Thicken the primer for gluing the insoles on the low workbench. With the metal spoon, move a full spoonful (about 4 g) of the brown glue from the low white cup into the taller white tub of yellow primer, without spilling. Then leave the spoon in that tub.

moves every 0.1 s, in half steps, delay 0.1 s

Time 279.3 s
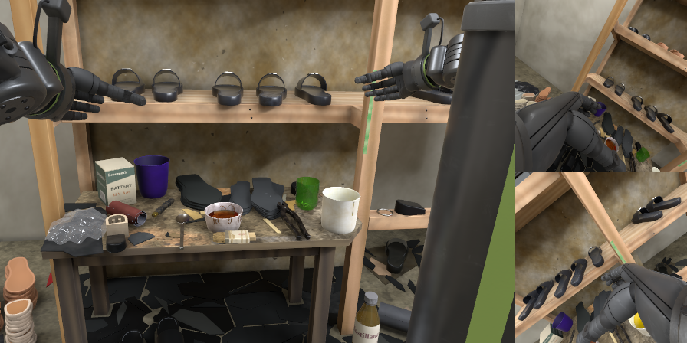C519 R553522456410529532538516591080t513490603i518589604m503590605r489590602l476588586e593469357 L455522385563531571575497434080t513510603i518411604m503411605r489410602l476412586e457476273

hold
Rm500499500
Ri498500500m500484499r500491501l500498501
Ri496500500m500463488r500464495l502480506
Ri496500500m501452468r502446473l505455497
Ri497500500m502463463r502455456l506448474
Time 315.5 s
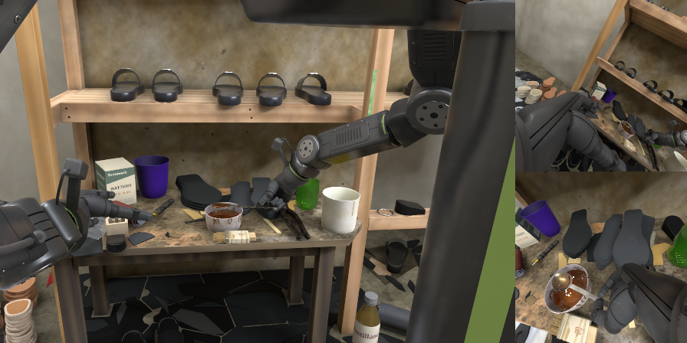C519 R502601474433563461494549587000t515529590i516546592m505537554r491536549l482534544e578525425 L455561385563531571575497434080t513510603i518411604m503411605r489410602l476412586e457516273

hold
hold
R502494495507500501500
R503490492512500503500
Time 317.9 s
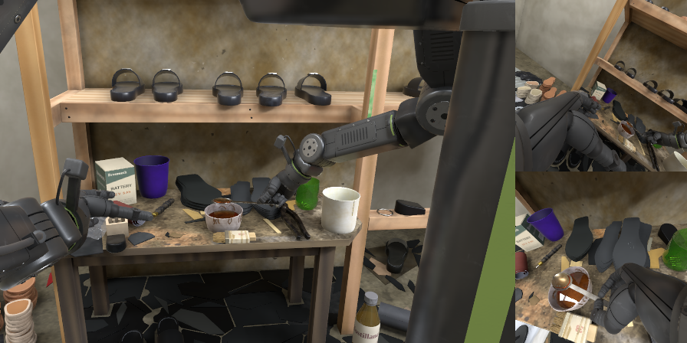C519 R503598474433565464494543590000t515529590i516546592m505537554r491536549l482534544e582525422 L455561385563531571575497434080t513510603i518411604m503411605r489410602l476412586e457516273

hold
hold
hold
R503496501503500501500
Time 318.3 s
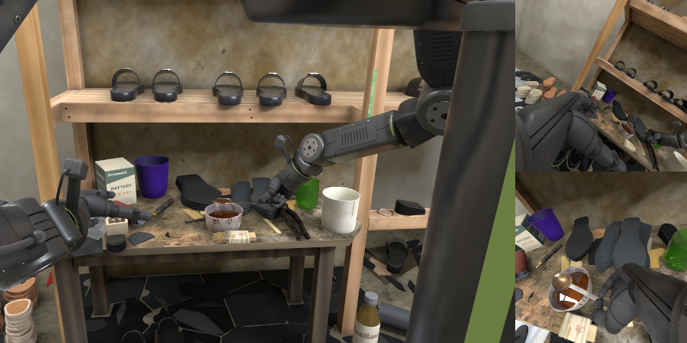C519 R503598474433565464494543590000t515529590i516546592m505537554r491536549l482534544e582525422 L455561385563531571575497434080t513510603i518411604m503411605r489410602l476412586e457516273

R506494499503500503500
R513488500505502506500
R522482499505502506500e530486499
R533474500
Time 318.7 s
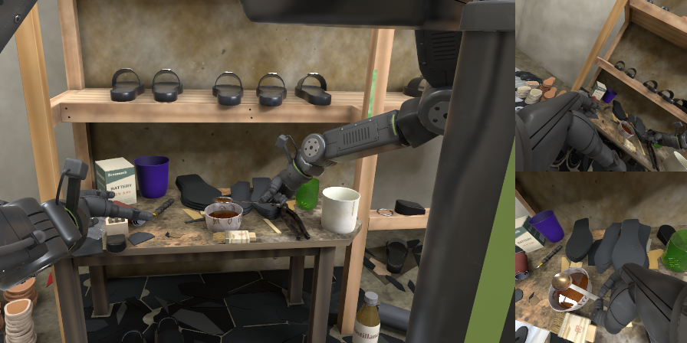C519 R504598474432564466493542591000t515529590i516546592m505537554r491536549l482534544e583524421 L455561385563531571575497434080t513510603i518411604m503411605r489410602l476412586e457516273

R544468500
R554464502501502502500
R564462499501504502500
R575462501
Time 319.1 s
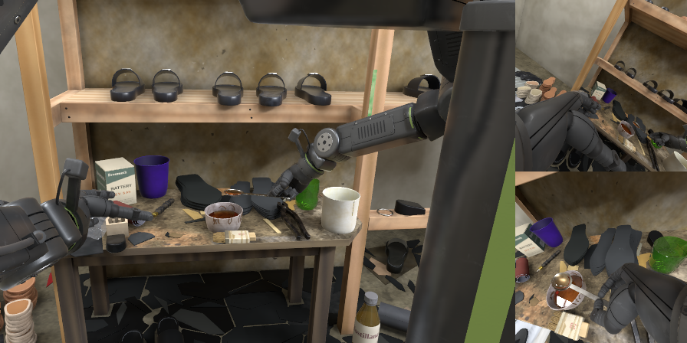C519 R511593474430564467494540592000t515529590i516546592m505537554r491536549l482534544e591520421 L455561385563531571575497434080t513510603i518411604m503411605r489410602l476412586e457516273

R584466501500504500500
R590472500500504500500t500505498i501495498
R595478500500504500500
R598484501500504500500
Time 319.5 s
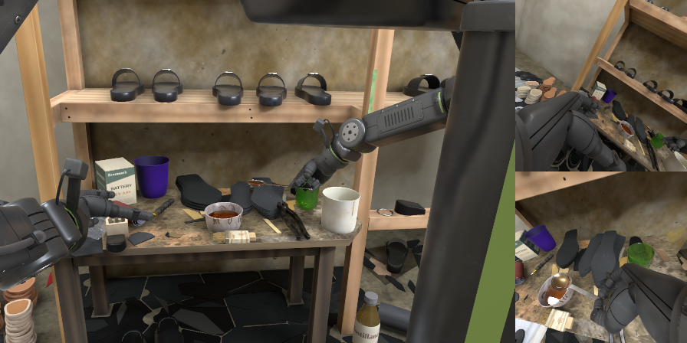C519 R525587474429564470496539592000t515529590i516546592m505537554r491536549l482534544e602512420 L455561385563531571575497434080t513510603i518411604m503411605r489410602l476412586e457516273

R599488500500504500500
R600492502500506500500
R599496500
R598498501499506498500
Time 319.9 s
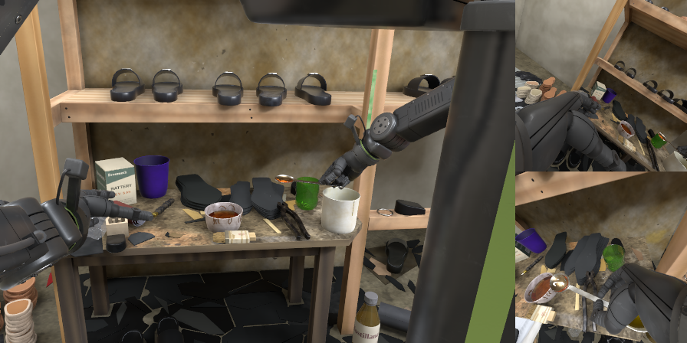C519 R542584475429564472499539592000t514529591i516544592m505537554r491536549l482534544e611502420 L455561385563531571575497434080t513510603i518411604m503411605r489410602l476412586e457516273

R595500500
R591504502499504498500
R584508501500504500500
R573508501500504500500
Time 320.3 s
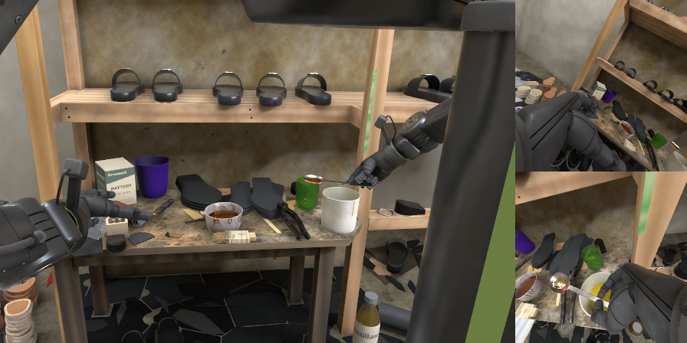C519 R559585475428565473502540592000t514529591i516544592m505537554r491536549l482534544e613502412 L455561385563531571575497434080t513510603i518411604m503411605r489410602l476412586e457516273

R564508499500504500500
R553508500
R542506500
R531506501500502500500
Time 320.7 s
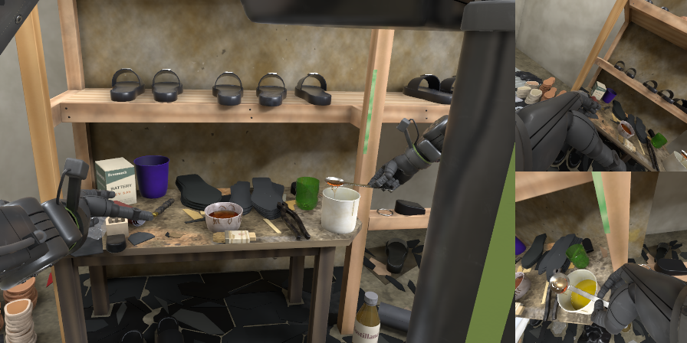C519 R571586475428564475504540592000t514529591i516544592m505537554r491536549l482534544e613504407 L455561385563531571575497434080t513510603i518411604m503411605r489410602l476412586e457516273

R522504501
R513502499
hold
Rt502506496i500498499
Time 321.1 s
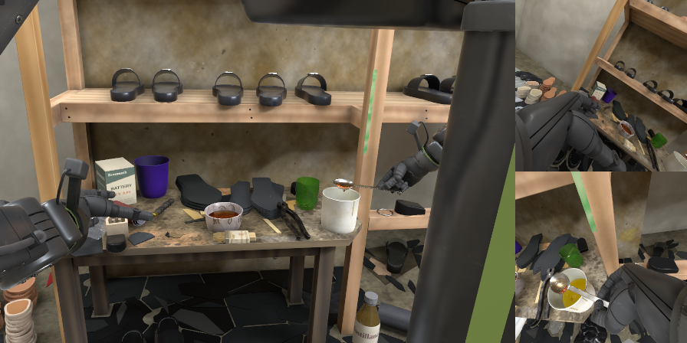C519 R575587476428564475504540592000t514529591i516544592m505537554r491536549l482534544e612505406 L455561385563532571575497434080t513510603i518411604m503411605r489410602l476412586e457516273

hold
hold
hold
hold
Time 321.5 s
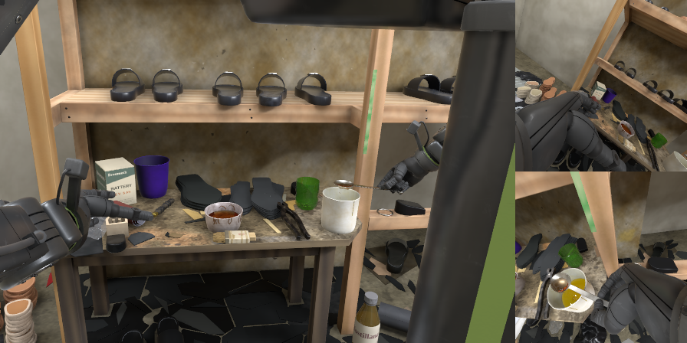C519 R575587476428564475504540592000t515529591i516545592m505537554r491536549l482534544e612505406 L455561385563531571575497434080t513510603i518411604m503411605r489410602l476412586e457516273

hold
hold
hold
hold
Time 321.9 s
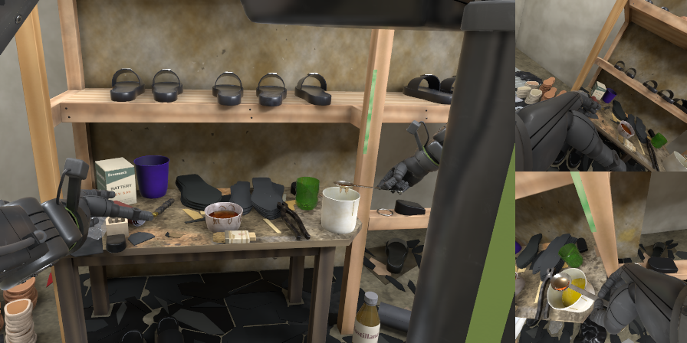C519 R575587476428564475504540592000t515529590i515546592m505537554r491536549l482534544e612505406 L455561385563531571575497434080t513510603i518411604m503411605r489410602l476412586e457516273

R500498500498502492500
R498494501500502485500
R496492500498504472500
R491490500499506465500e538418559
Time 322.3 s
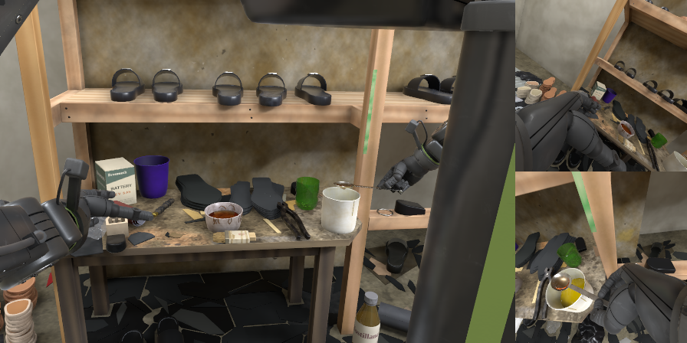C519 R575587476430567476507540591000t515529590i515546593m505537554r491536549l482534544e614503407 L455561385563531571575497434080t513510603i518411604m503411605r489410602l476412586e457516273

R486488498499504461500e531416567
R481486498501500460500i501495498e514456535
R480488500505498458500e499504494
R485490505509498456500
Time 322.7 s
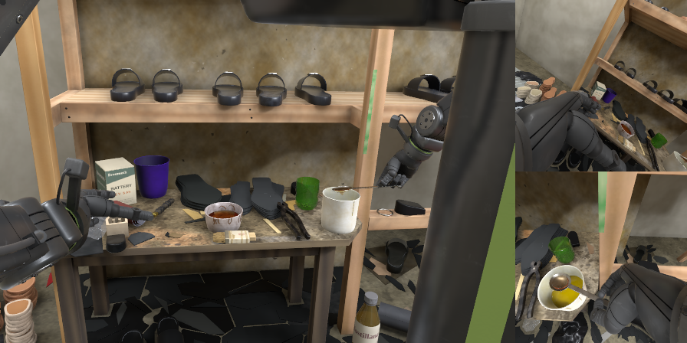C519 R574586475446581476517538591000t515530590i515546593m505537554r491536549l482534544e619491416 L455561385563531571575497434080t513510603i518411604m503411605r489410602l476412586e457516273

R488494508513496457500
R486496509513492457500
R485500505513490457500
R482500504514488458500
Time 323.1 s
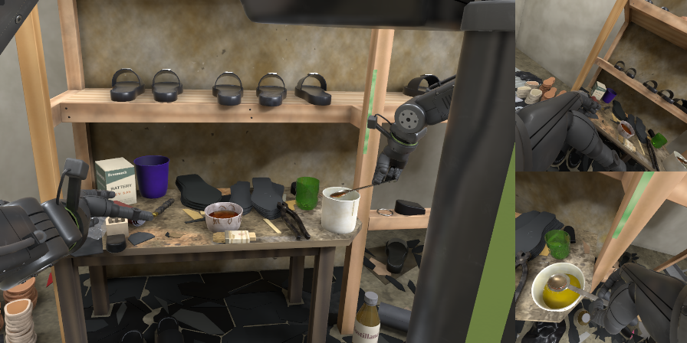C519 R572585476469593480523528593000t515530590i516545593m505537554r491536549l482534544e616497411 L455561385563531571575497434080t513510603i518411604m503411605r489410602l476412586e457516273

R479502503512486459500t500505498i501496497
R478504504511486457500
R476508505509484458500
R474510505508484459500
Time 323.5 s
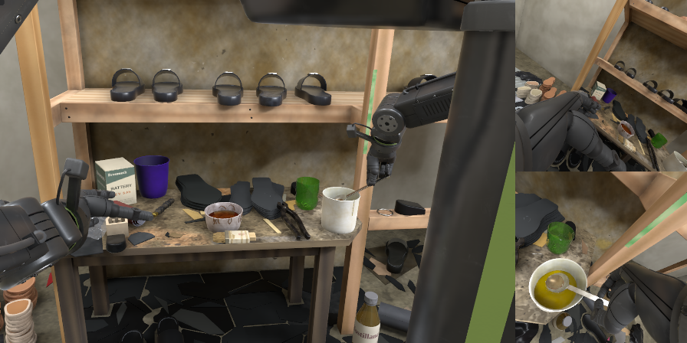C519 R569586477495599486521515597000t514529591i516545592m505537554r491536549l482534544e612504411 L455561385563532571575497434080t513510603i518411604m503411605r489410602l476412586e457516273

R474512505504486461500
R474512505503488463500
R477512506501490469500i500496499
R480512505499492474500i500497499l500500499e466520531
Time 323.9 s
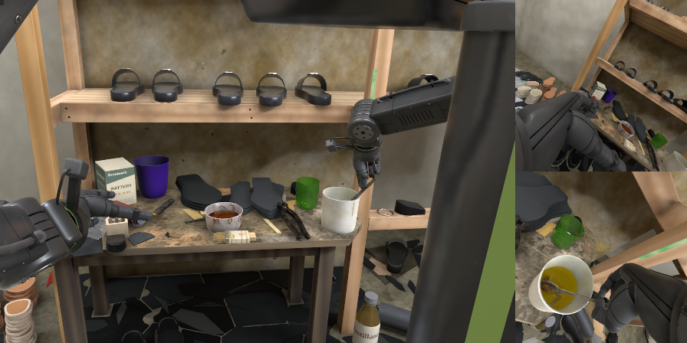C519 R566588478520597490515507599000t515533589i517543590m505537554r491536549l482534544e606510416 L455561385563532571575497434080t513510603i518411604m503411605r489410602l476412586e457516273

R486510502498496481500
R492506502499498487500t501503499i501497498
hold
hold
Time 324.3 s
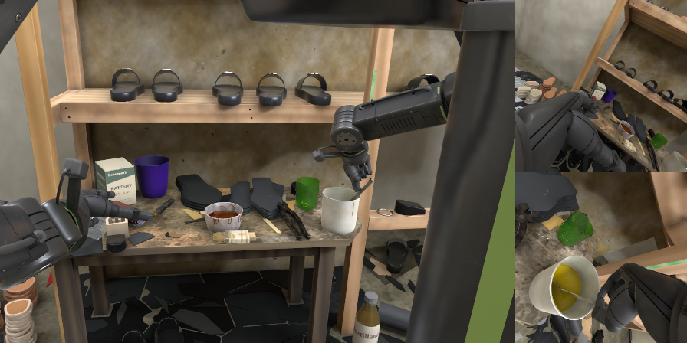C519 R563590479533594490513506599000t515533589i516542591m505537554r491536548l482534544e601513420 L455561385563531571575497434080t513510603i518411604m503411605r489410602l476412586e457516273

Ri500497499
Rt500501500i500498500m500500501l501500501
Rm500500502r500499501l501500502
Rt500502500i500498499r500499502
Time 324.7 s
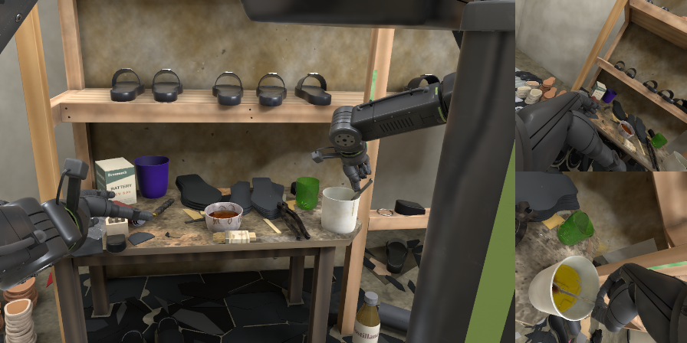C519 R563590479534594490513506599000t515533590i517542591m505538554r491536548l482534544e600513420 L455561385563531571575497434080t513510603i518411604m503411605r489410602l476412586e457516273

Rm500499502
hold
hold
hold
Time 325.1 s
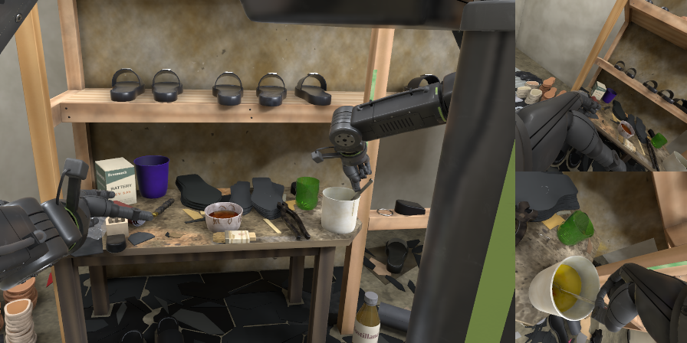C519 R563590479534594490513506599000t514532590i516542591m505537556r491535550l482534545e601513420 L455561385563531571575497434080t513510603i518411604m503411605r489410602l476412586e457516273

hold
hold
hold
hold
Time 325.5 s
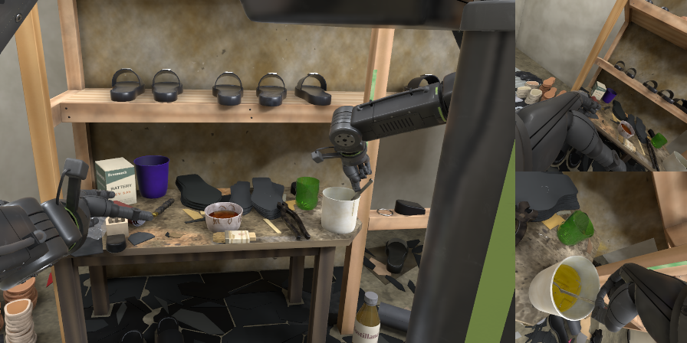C519 R563590479534594490513506599000t514532590i516542591m505536557r491535550l482534545e601513420 L455561385563531571575497434080t513510603i518411604m503411605r489410602l476412586e457516273

hold
hold
hold
hold
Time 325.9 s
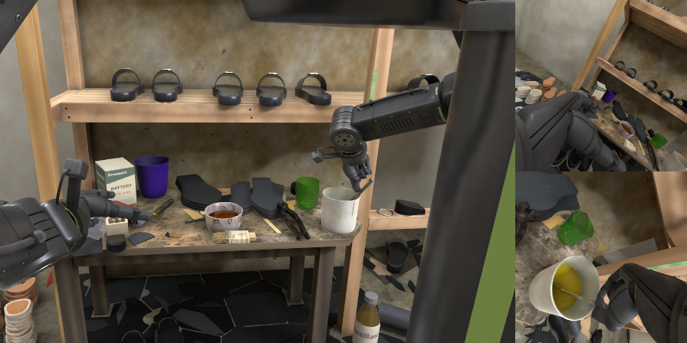C519 R563590479534594490513506599000t514532590i516542591m505536557r491535550l482534545e601513420 L455561385563531571575497434080t513510603i518411604m503411605r489410602l476412586e457516273

hold
hold
hold
Rt500502499i500499499
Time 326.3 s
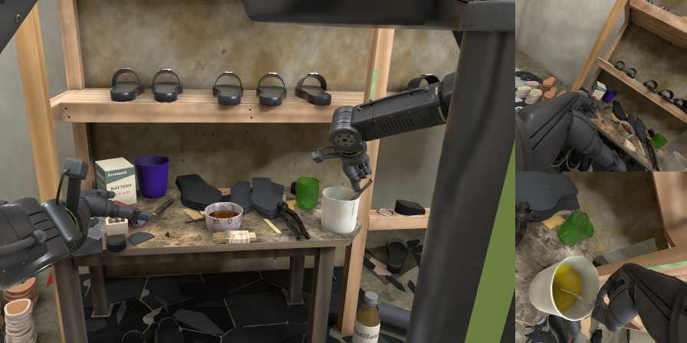C519 R563590479534594490513506599000t514532590i516542591m505536557r491535550l482534545e601513420 L455561385563531571575497434080t513510603i518411604m503411605r489410602l476412586e457516273

hold
hold
hold
hold
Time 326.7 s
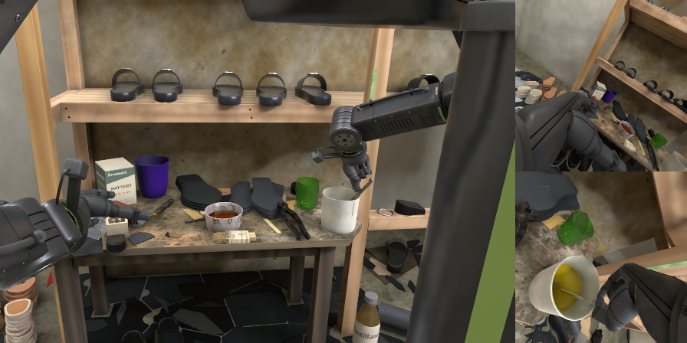C519 R563590479534594490513506599000t514533590i516542591m505536557r491535550l482534545e601513420 L455561385563531571575497434080t513510603i518411604m503411605r489410602l476412586e457516273

hold
hold
R502482499502500508500l500500501
R504466498504502518500t500496501i499505501m500500502r500500501
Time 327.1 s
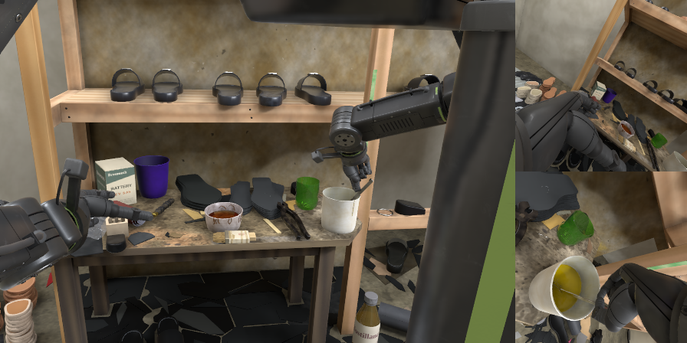C519 R563590479534594490513506599000t514533590i516542591m505536557r491535550l482534545e601513420 L455561385563531571575497434080t513510603i518411604m503411605r489410602l476412586e457516273

R506446495507504530500t498486502i498517501m500500504r500499504l500500502
R508436490509504538500t498480501i497525500m500500504
R511430486510504541500t498482500i497521499m500500504r500499504
R513432481511504543500t499488500l500500501
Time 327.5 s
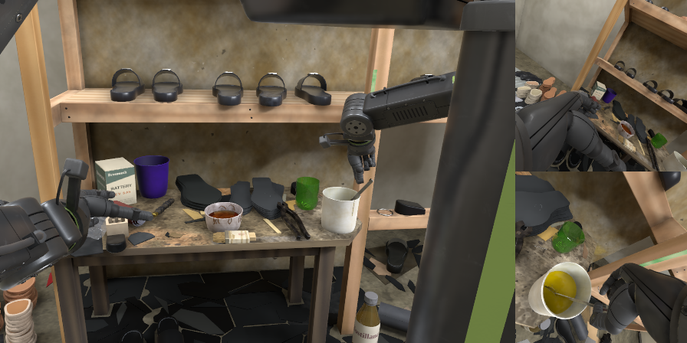C519 R564582479520598493513505599012t513522592i514556592m505536560r491534553l482534547e607508416 L455561385563531571575497434080t513510603i518411604m503411605r489410602l476412586e457516273

R515438475511506543500t500495499l500500501
R515442471509506544500i500501500
R518448467509506544500e527468402
R520454462510504546500e516476391
